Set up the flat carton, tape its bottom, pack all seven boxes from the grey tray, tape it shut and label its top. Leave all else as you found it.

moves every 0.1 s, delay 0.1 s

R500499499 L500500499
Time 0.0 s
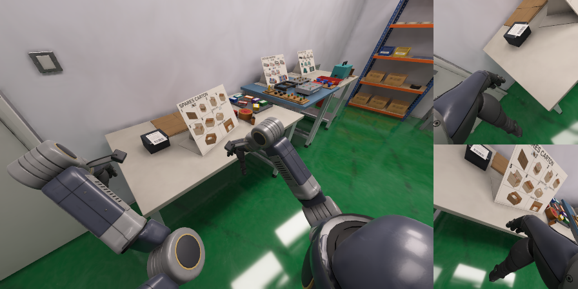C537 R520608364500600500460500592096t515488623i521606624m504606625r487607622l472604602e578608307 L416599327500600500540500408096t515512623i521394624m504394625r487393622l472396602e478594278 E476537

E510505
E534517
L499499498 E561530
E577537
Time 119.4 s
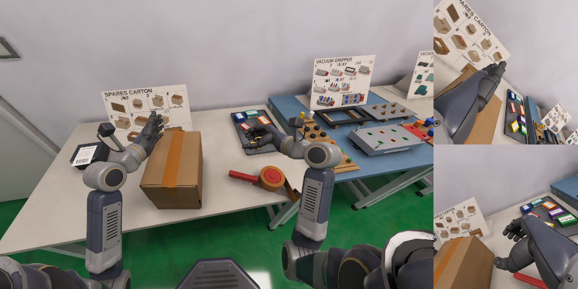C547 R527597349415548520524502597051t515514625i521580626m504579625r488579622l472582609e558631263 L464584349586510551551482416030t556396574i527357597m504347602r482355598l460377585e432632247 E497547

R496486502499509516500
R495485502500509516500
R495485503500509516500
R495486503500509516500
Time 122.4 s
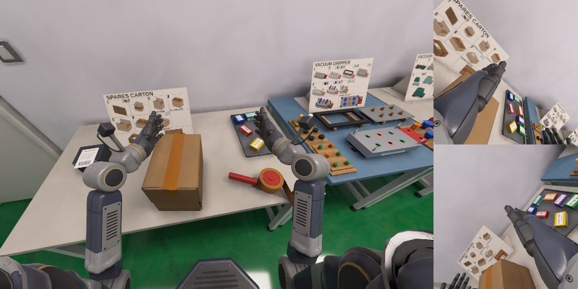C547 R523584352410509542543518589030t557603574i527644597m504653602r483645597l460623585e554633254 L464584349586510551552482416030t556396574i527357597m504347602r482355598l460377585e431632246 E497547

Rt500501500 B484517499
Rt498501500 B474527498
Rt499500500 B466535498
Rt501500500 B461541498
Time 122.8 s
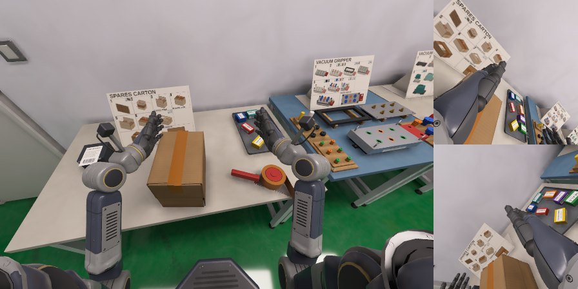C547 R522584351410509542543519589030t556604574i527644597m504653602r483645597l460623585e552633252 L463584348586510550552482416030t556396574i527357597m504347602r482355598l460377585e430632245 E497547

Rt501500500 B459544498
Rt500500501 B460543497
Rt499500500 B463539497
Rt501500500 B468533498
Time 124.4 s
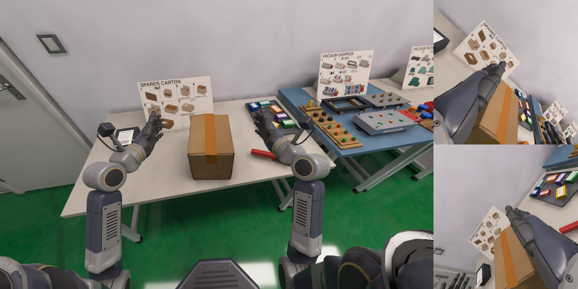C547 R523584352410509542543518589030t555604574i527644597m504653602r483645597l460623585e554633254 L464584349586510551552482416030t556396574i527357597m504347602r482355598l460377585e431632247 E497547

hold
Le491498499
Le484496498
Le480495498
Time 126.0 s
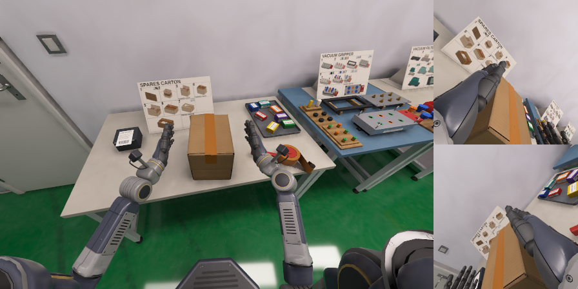C547 R516605358409500542542500591030t555604574i527644597m504653602r483645597l460623585e551634240 L470605356586500551551499414030t556396574i527357597m504347602r482355598l460377585e414626237 E497547

R490534508509501500500 L510533509509500500500
R490532507509501500500 L510530509509500501500
R489530508509500500500 L510529510509500501500
R489530509509500500500 L510530511509499500500
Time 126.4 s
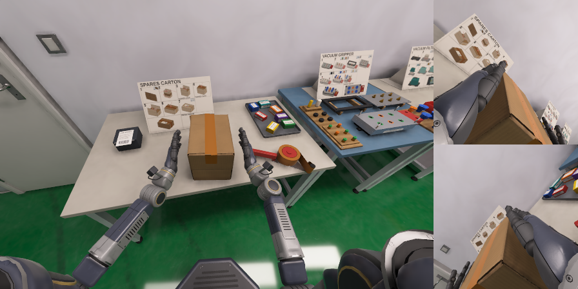C547 R511620362409494542542488590030t555604574i527644597m504653602r483645597l460623585e551634240 L475620360586494550551513415030t556396574i527357597m504347602r482355598l460377585e411625242 E497547

R489527509509501501500 L512527510508499500500
R485522507508501501500 L516522507507500500500
R483512503 L518513504
R482502500 L519503501
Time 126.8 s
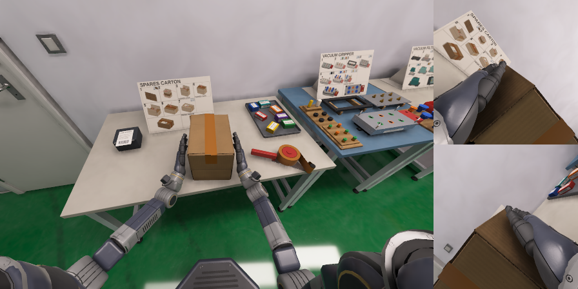C547 R505631365410488541543478588030t555604574i527644597m504653602r483645597l460623585e552634246 L480631364586488549551522417030t556396574i527357597m504347602r482355598l460377585e415626251 E497547

R486492498497500499500 L514492499497500500500
R493483497493500499500 L506484499493500500500t499500500
R494478496491499499500 L505479497491500500500
R495477497491499499500i499497503 L506477497490500500500t501500501
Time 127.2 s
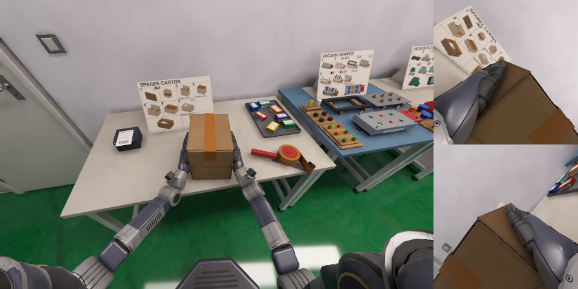C547 R501627365410491542543484589030t555604574i527644597m504653601r483645597l460623585e552634246 L484627365586491550551516416029t554396574i527357597m504347602r482355598l460377585e418627251 E497547

R495479497492500499500m500500501 L506480497491500501500t503501501
R495483497493500499500i500498502 L506485497492500501500t502501501
R495486497494500499500i501501498 L506488498493500500500t500500501
R495487497494500498500i501500499 L505489498493500500500
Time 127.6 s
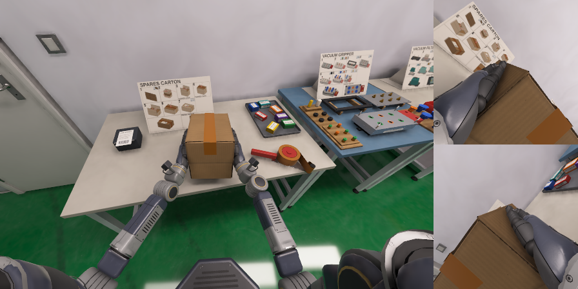C547 R501620366410496543543496590030t555604574i526643597m504654602r482645597l460623585e553634245 L484620365586496551552505414030t556396574i527357597m504346602r482355597l460377585e422630246 E497547

R494487497494499498500t501500501i501500499 L505489498493501501500
R494486498493499499500r500499501l500501500 L505488497492501501500
R494485498490499499500t500500501i501499501 L505487497489500501500t498499500e523506500
R494484498488500499500t502499501l500499501 L505486498487500501500t499500500e516503506
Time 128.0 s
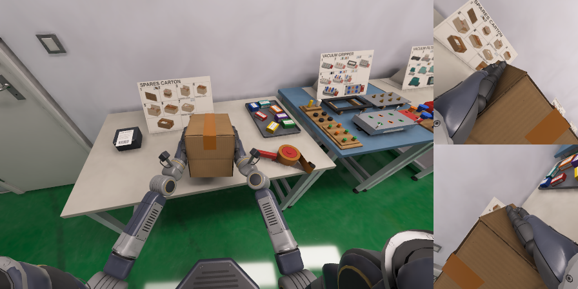C547 R501615366410502543543506590030t555604574i527644595m504655601r482646596l460624584e553634246 L484615365586502551551495414030t556396574i527357597m504346602r482355598l460377585e429632244 E497547

R495484499486500498500i501501500r501498502l500499500 L505485498485500500500
R495482501484500498500t503498501m501498501 L505484499483500500500
R495483502482500498500t503498501i500499501l501500500 L505483501481500500500
R495484502481500498500t502499501m501499500l500500501 L505484502481500500500t501501501
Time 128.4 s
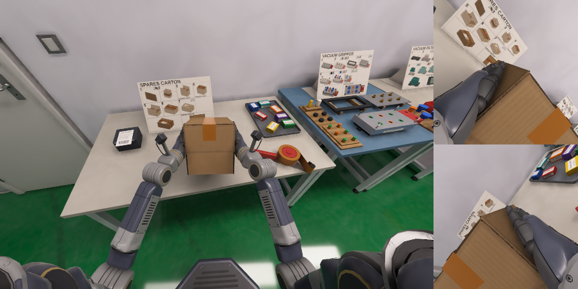C547 R501609366410512541543526587030t556604574i528645595m504653602r482645597l460623584e553633253 L483609366586513550551475418029t554395574i527356597m504346601r483355597l460377585e431632250 E497547

R495486502481500498500m501499501r500499501l500500501 L505486502481501500500
R495488503482500498500m500500501 L505489503481501500500
R496491504482500498500t502499500 L505492503481501500500e483477543
R496495504481500498500t501499500r501499502 L505495504481501500500
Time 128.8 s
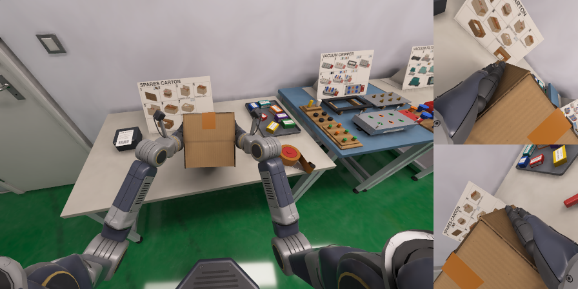C547 R501605368410524536544548576030t556604574i527643596m505653602r482644597l460623585e553630268 L483605367586525544550452428030t554396575i527356597m504346601r483355597l460377585e424625266 E497547

R495498504481499498500 L505498505481501500500t501500500
R495500505482499498500r500499501 L505501505481501500500
R495503506482500498500t501500501i499499502 L505504505481502501500t502500500
R495507506481500498500t503499501m499499501 L505507505481502501500
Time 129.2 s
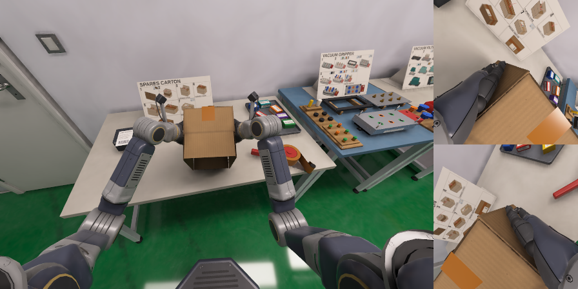C547 R501605370410535528544567560030t555604574i527643596m505654602r483645597l460623585e552623283 L483605370587534536549433445030t555396574i527356597m504346601r482355597l460377585e420616280 E497547

R495510506481499499500t502499501i499500501l500501499e499480526 L505511506481501500500t502501501
R496514507481499499500l500499500 L505514506481501500500t499500501
R496518508482500498500l500499500 L505518506481502500500t502501501
R496521507482500498500r500499502 L504521507482501500500
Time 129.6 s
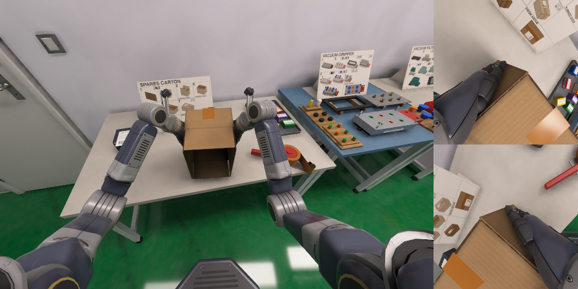C547 R500611373411542516545581538030t557604574i526644597m504654602r482645597l460623585e551616293 L483611373587542524548419466030t556396574i527356596m504346601r482355597l460377585e421608289 E497547

R501518505486499499500t500500501i500497503 L499518505486501500500m500501501
R512509502493499499500 L489509500493501501500e496491506
R517502500r500499500 L485502498498501501500t500501500
R512499499i501502497r500501499 L489499497t499499500
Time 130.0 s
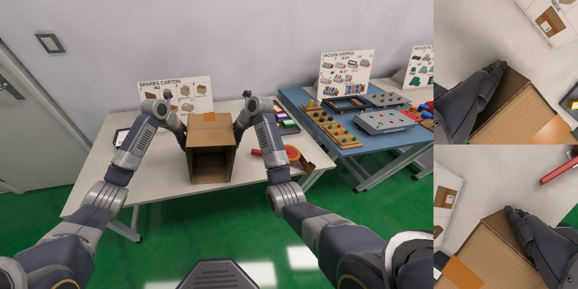C547 R503617375411545508546585525029t557603575i526641600m504653602r483644599l460622585e551611298 L480617374588545516548415479031t557397575i527357597m504347602r482355597l460377585e422604294 E497547

Rt499501499 L497499498
Lt499499500
hold
hold
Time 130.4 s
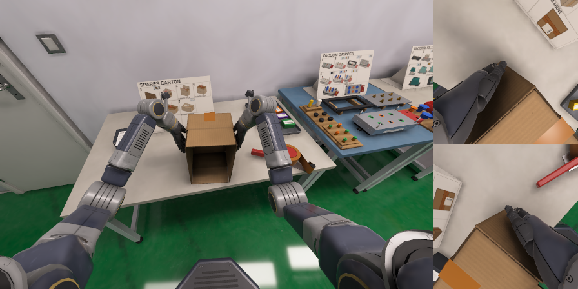C547 R505617375411546508546585525029t556604574i527643597m504653602r482645598l460622585e552611298 L478617374588545516548415479030t556396575i527357597m504347602r482355598l460377585e421603294 E497547

Lt501500500
L499499499
L498499499
hold
L500499499t498499500
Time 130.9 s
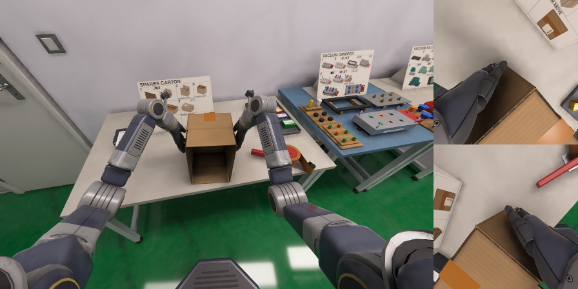C547 R505617375411546509546585525029t556604574i527643597m504653602r482645598l460622585e552611298 L478617375588545516548415479030t557397575i527357597m504347602r482355598l460377585e421603294 E497547

hold
R501499498501500500500 L501500499501500500500
R501502496507500501500 L500502496507500501500t501500500
R501505493514500501500 L500505493514500501500
R500506490518500501500 L501506491518500501500
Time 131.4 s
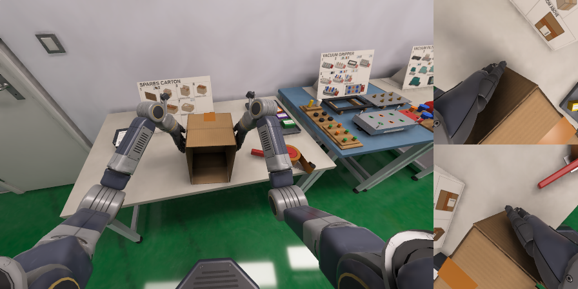C547 R505618375411544512546583531029t556604574i527643597m504653602r482645598l460622585e552613296 L478618374587545519549417473030t557396574i527357597m504347602r482355598l460377585e420605292 E497547

R500506491519500501500 L501506491519500500500t499500500
R501507492519500501500 L500507492519500500500t498499500
R501507492518500501500 L500507492518500501500
R500507492518501501500 L501507492518500501500t500499500
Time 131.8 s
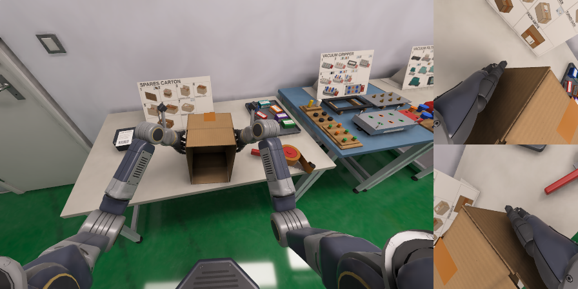C547 R505621372411538523545572553029t556604574i527643597m504653602r482645598l460622585e553623282 L478621371587538530549428451030t557396574i527357597m504347602r482355598l460377585e420617279 E497547

R500507492519501501500 L501507492519500500500t500500499e508521465
R501507492519500501500 L501507492519499500500t501500500e510519464
R501507492518500501500m500500499 L501506492518499501500
R500508492518500501500 L501507492518500501500
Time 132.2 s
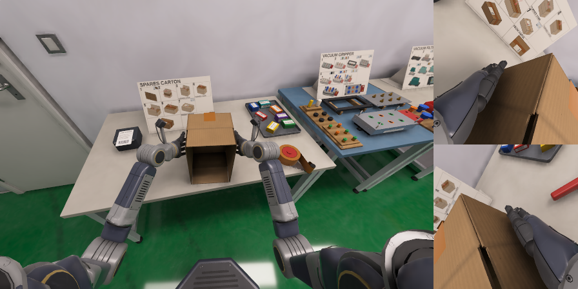C547 R505624369410530533544555571029t556604574i527643597m504653602r482645598l460622585e553631266 L478624369587529540550445433030t557397574i527357597m504347602r482355598l460377585e424626264 E497547

R500508492518500501500 L500508492518500500500t499500500
R500508493518500502500m500501500 L500508492519500500500t498499500
R501507493519500502500 L501508492519500501500t499500500
R501507493519500501500 L501508493518500501500
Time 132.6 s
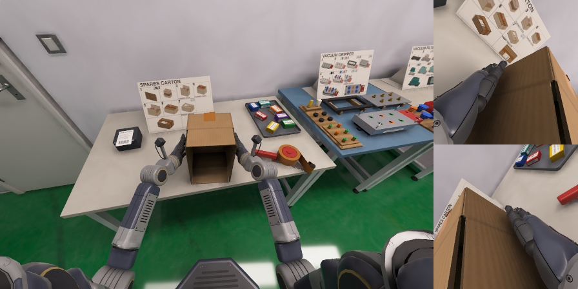C547 R505627367410518539543534584030t556604574i527643597m504654601r482645598l460622585e553633252 L478627366587518547550467420030t556396574i527357597m504347602r482355598l460377585e432632248 E497547

R500507493518501501500 L501507493518500500500
R500506494516501501500 L500506494516500500500t500500501e507501486
R501505495513500501500 L499505495513499501500t499500500e503500491
R501504495511500501500 L499504496511500501500e505500494
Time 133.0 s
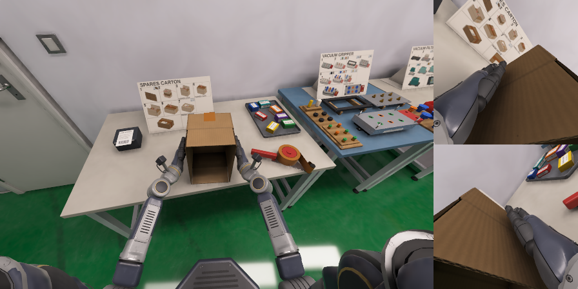C547 R505629365410507543543512589030t556604574i527643597m504654602r482645598l460622585e552634243 L479630364586506550550488414030t556397575i527357597m504347602r482355598l460377585e438633239 E497547

R500505495510500500500 L501504496510500500500
R500504496511500500500 L502504495511500500500
R500503496512500501500 L500504495512500501500
R500504495512500501500 L500504495512500501500t500499500
